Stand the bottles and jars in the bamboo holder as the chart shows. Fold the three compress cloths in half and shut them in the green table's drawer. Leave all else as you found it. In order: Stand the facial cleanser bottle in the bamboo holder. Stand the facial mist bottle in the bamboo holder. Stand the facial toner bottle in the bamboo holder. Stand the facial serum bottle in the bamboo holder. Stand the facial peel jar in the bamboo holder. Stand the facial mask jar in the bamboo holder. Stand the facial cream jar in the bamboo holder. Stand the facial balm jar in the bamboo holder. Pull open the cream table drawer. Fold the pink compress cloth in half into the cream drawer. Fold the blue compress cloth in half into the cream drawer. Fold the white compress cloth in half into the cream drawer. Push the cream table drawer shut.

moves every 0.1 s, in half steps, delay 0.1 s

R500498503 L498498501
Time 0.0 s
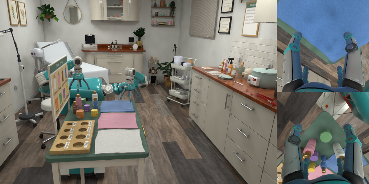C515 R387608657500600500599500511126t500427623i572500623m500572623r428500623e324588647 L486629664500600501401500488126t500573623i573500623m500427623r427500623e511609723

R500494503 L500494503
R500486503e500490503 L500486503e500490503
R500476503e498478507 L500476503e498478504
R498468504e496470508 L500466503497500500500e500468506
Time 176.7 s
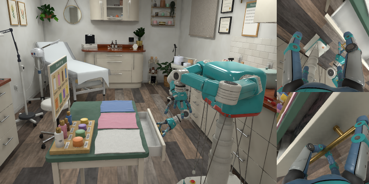C515 R540663594414550489550586506000t500499619i594500610m500506622r407500611e570579643 L561607541500600500401501488126t500573623i573500623m500427623r427500623e603558482

R550496510i495500504
R550496510
R550496510e508504485
R552496512
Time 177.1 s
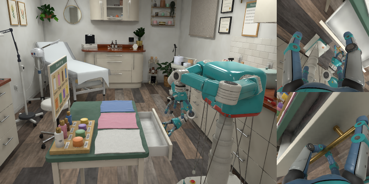C515 R551663596414550489550586506000t500499619i594500610m500506622r407500611e571581641 L561607541500600500401500488126t500573623i573500623m500427623r427500623e603558482

R550496510
R545496510i495500504
R536496509
R528496508
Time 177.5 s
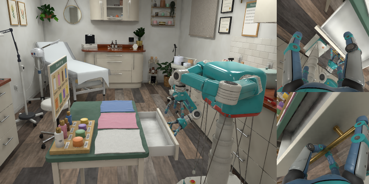C515 R560663597414550489550586506000t500499619i594500610m500506622r407500611e573583639 L561607541500600500401500488126t500573623i573500623m500427623r427500623e603558482

R519496507
hold
hold
hold
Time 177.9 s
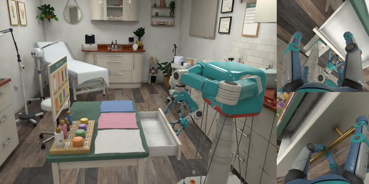C515 R562663597414550489550586506000t500499619i594500610m500506622r407500611e573583638 L561607541500600500401500487126t500573623i573500623m500427623r427500623e603558482

hold
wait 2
B498500500
B495500500
B494500500
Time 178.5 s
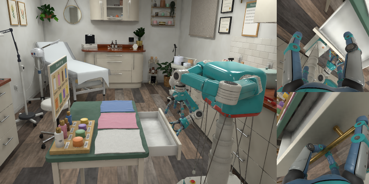C515 R562663597414550489550586506000t500499619i594500610m500506622r407500611e574583638 L561607541501600500401501487126t500573623i573500623m500427623r427500623e604558482

B493500500
B491500500
B490500500
B490500500
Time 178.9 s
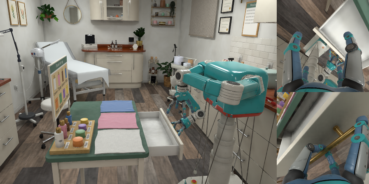C515 R565663597414550489550587506000t500499619i594500610m500506622r407500611e577583639 L564607541501600500401501488126t500573623i573500623m500427623r427500623e607558482

Ri495500504 B491500500
B493500500
B494500500
B496500500
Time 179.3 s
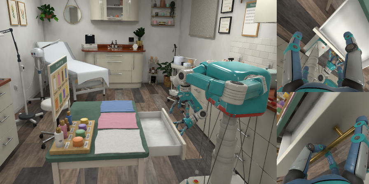C515 R569663598414550489550587506000t500499619i594500610m500506622r407500611e580583639 L568607542500600500401500487126t500573623i573500623m500427623r427500623e610558483

hold
hold
R501498502500500500500
hold
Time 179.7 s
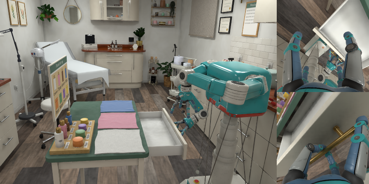C515 R570663598414550489550586506000t500499619i594500610m500506622r407500611e581583639 L569607542500600500401500487126t500573623i573500623m500427623r427500623e611558483

hold
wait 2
R501498502500500500500
hold
Rt500515488m500471474
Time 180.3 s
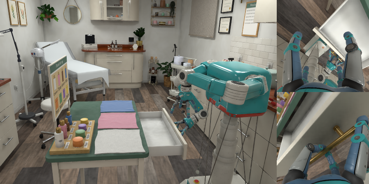C515 R570663598414550488550586506000t500499619i595500610m500506622r407500612e581583639 L569607542500600500401500488126t500573623i573500623m500427623r427500623e611558483

Rt500514487m500472474r508500506
Rt500508492i497500503m500481485r503500503
Rt500500498i499500501m500497498r501500501
Rt500496500i499500500m500504501r499500500
Rt500494500i501500499m500506501
Rt500494500i501500500m500506500r501500501
Rt500493501i500500501m500507500r501500501
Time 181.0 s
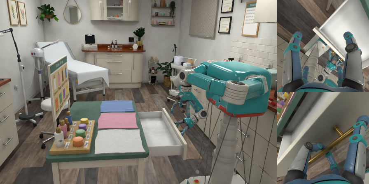C515 R570663598414550489550586506002t500494618i595500609m500510623r406500611e581583639 L569607542500600500401500488126t500573623i573500623m500427623r427500623e611558483

Rt500485503i501500499m500514501r499500499
Rt500477504i500500499m500521501r500500499
Ri499500501
Ri498500501m500512500
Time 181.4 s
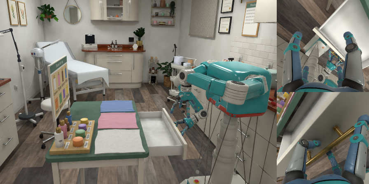C515 R570663598414550488550586506035t500476622i596500609m500525624r406500611e581583639 L569607542500600500401500488126t500573623i573500623m500427623r427500623e611558483

Rt500492501i498500502
Rt500493502i500500499r499500499
Rt500492502i502500498r496500497
R500496500m500499500
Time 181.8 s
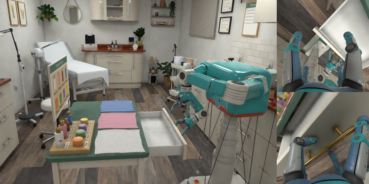C515 R571663598414550488550586505048t500472622i596500609m500533623r407500611e581583639 L569607542500600500401500487126t500573623i573500623m500427623r427500623e611558483

R501494502t500493502i502500497r496500496
R503492500t500494502r496500496
R506490500r497500497
R511490501r498500498
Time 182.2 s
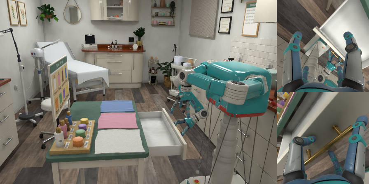C515 R571662598414550488550586506051t500468623i595500610m500532623r405500610e581583639 L569607542500600500401500487126t500573623i573500623m500427623r427500623e611558483

R514490501
R514490501502500496500t500502500i503500497
R515484503504500492500t500504499
R517474504503500487500r498500498
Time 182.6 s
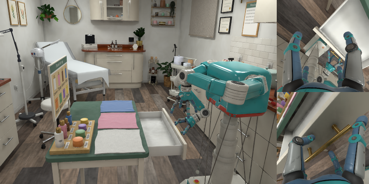C515 R574661598415551489551586506054t500464624i594500610m500532623r406500610e581582639 L569607542500600500401500487126t500573623i573500623m500427623r427500623e611558483

R515458506502500480500
R509438508504502473500
R503424510506500469500
R496420514506500469500r498500498
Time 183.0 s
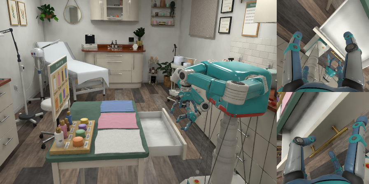C515 R576653600423563490563578507050t500468623i594500610m500532623r406500611e577574644 L569607542500600500401500488126t500573623i573500623m500427623r427500623e611558483

R491424521504500468500
R485436528504500468500
R477442535504500471500r498500498
R472444539504500471500
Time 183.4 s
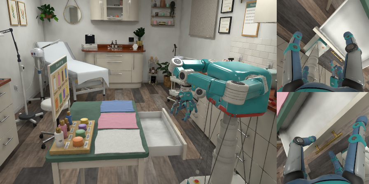C515 R575638604440580493579560510050t500468623i594500610m500532623r407500611e572557658 L569607542500600500401500488126t500573623i573500623m500427623r427500623e611558483

R472446539504500468500
R472446539504500468500r498500498
R474444537506500469500
R474444537506500469500
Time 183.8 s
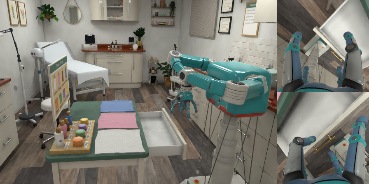C515 R569627612460592495591540511050t500468623i594500610m500532623r407500612e571546676 L569607542500600500401500487126t500573623i573500623m500427623r427500623e611558483

R474446537504500468500r498500498
R472446539504500468500
R474448537504500471500r498500498
R479454531504498473500r498500498
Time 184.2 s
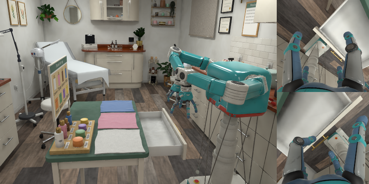C515 R564616620483598498598518512050t500468623i594500610m500532623r409500613e574540690 L569607542500600500401500487126t500573623i573500623m500427623r427500623e611558483

R485464526503498479500
R489474517503500487500r497500497
R493484511502500493500
R498492504502500496500
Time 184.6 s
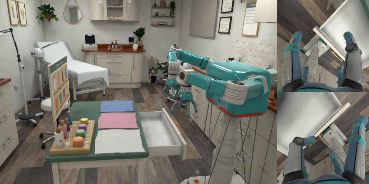C515 R560608626499600500599501512050t500468623i594500610m500532623r410500614e575539695 L569607542500600500401500487126t500573623i573500623m500427623r427500623e611558483

hold
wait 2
Li502500499r498500499
Li509500496r491500496
Li514500493r486500493
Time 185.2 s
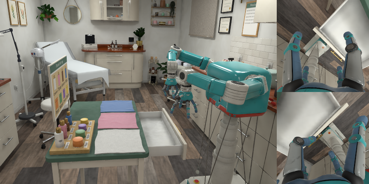C515 R560608627500600500599500512050t500468623i594500610m500532623r410500614e575539695 L569607542500600500401500487126t500573623i573500623m500427623r427500623e611558483

Li516500491r484500491
Li515500489r485500489
Li512500491r488500491
hold
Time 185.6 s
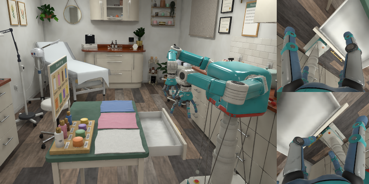C515 R560608627500600500599500512050t500468623i594500610m500532623r410500614e575539695 L569607542500600500401500488126t500573623i590500613m500427623r410500613e611558483

hold
hold
B500500497
B501500489
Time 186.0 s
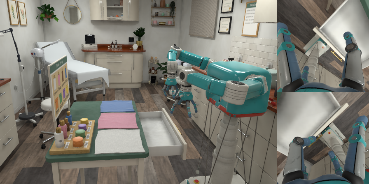C515 R560608627500600500599500512050t500468623i594500610m500532623r410500614e575539695 L569607542500600500401500488126t500573623i597500608m500427623r403500608e611558483

B503500477
R503496503 B505499465
L500498503 B506498456
B507497449
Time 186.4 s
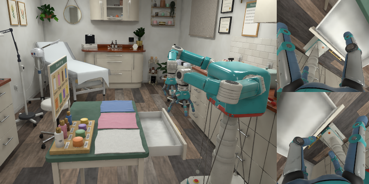C515 R561607634500600500600500505050t500468623i594500610m500532623r410500614e582539703 L563607548500600500400500495126t500573623i597500608m500427623r403500608e598558488

B509495442
B510493438
R500498503 L500498503 B510490436
B511488436
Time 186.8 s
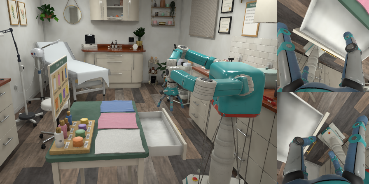C515 R563607652500600500599500485050t500468623i594500610m500532623r410500614e599539716 L549607569500600500401500515126t500573623i597500608m500427623r403500608e570558503

B512485434
B512482436
B513479438
B515476443
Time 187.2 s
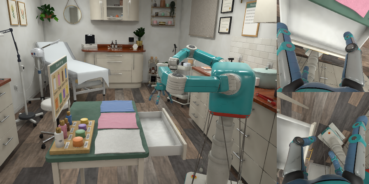C515 R572607674500600500592500461050t500468623i594500610m500532623r410500614e623539727 L538607596500600500408500539126t500573623i597500608m500427623r403500608e541558527

B515474447
B514472452
B513470459
B511468468
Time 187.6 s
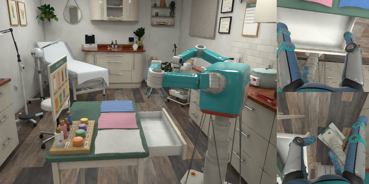C515 R581608690500600500583500444050t500468623i594500610m500532623r410500614e638539731 L532607620500600500417500556126t500573623i597500608m500427623r403500608e525558548

B509466475
L502496499 B508464484
B506463494
R500498497 B504461505
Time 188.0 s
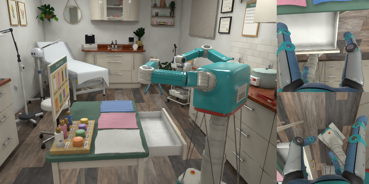C515 R589608700500600500574500433050t500468623i594500610m500532623r410500614e651539734 L531607638500600500426501567126t500573623i597500608m500427623r403500608e513558568

B503461510
L502496496 B511461510
L502498499 B525461510
B539462517
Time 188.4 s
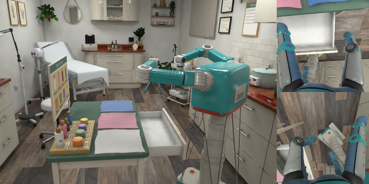C515 R589607702500600500573500432050t500468623i594500610m500532623r410500614e651539735 L530606642500600500427500568126t500573623i597500608m500427623r403500608e510558572

B546464520
R497498500 B546464521
L506494495 B539465522
B526465523
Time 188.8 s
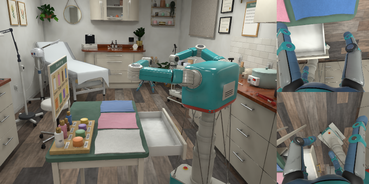C515 R575608718500600500572500431050t500468623i594500610m500532623r410500614e637539750 L515607658501600500428501569126t500573623i597500608m500427623r403500608e494558589

L502496496 B511465525
B504465531
B502466528
B502468529
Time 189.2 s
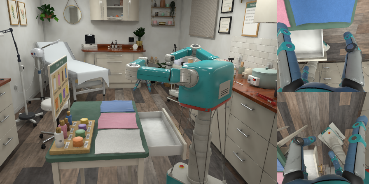C515 R568607718500600500575500434050t500468623i594500610m500532623r410500614e630539753 L511607656500600500425500566126t500573623i597500608m500427623r403500608e494558585

B503468542
R499496496 B504469550
L502498496 B504471559
L502498499 B505473568
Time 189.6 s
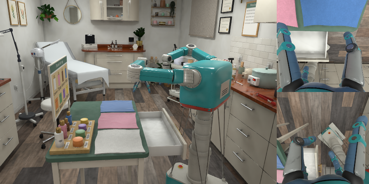C515 R560607715500600500581500441050t500468623i594500610m500532623r410500614e618539754 L508607647500600500419500559126t500573623i597500608m500427623r403500608e498558575

B506475573
L499498498 B507477580
R500498497 L500498497 B508480586
B508482588
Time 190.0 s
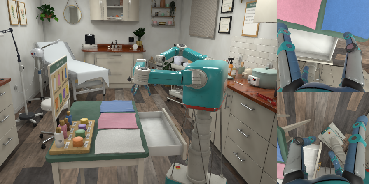C515 R545607703500600500590500457050t500468623i594500610m500532623r410500614e595539753 L507607627500600500410500543126t500573623i597500608m500427623r403500608e510558555

B509485592
B510488591
R500498500 B510491589
L499498498 B511494587
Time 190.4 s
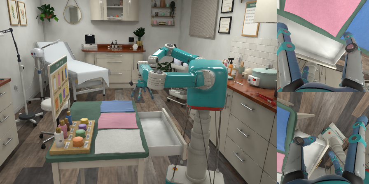C515 R527607683500600500598500482050t500468623i594500610m500532623r410500614e558539742 L511607599500600500402500518126t500573623i597500608m500427623r403500608e536558528

B511497582
B511499578
B510501571
B509504563
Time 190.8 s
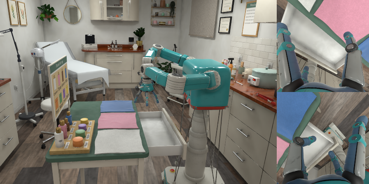C515 R515608662500600500600500505050t500468623i594500610m500532623r410500614e533539727 L518607577500600500400500495126t500573623i597500608m500427623r403500608e559558513

B508506553
B507508542
B505510532
L500496503 B504512522
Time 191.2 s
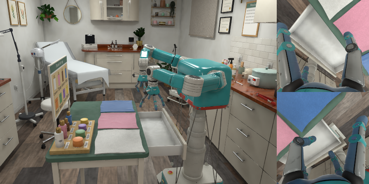C515 R510608648500600500598500519050t500468623i594500610m500532623r410500614e520539717 L525607564500600500402500481126t500573623i597500608m500427623r403500608e571558508

R504496502 B502513513
R504496505e503492503 L503496503 B502514504
B509514502
B520514501
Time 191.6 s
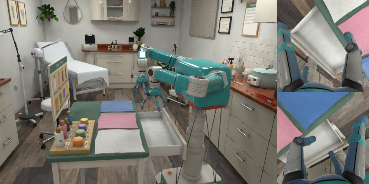C515 R508608643500600500597500524050t500468623i594500610m500532623r410500614e515538713 L527607560500600500403500476126t500573623i597500608m500427623r403500608e576558506

B525514489
B520514482
L504494505
hold
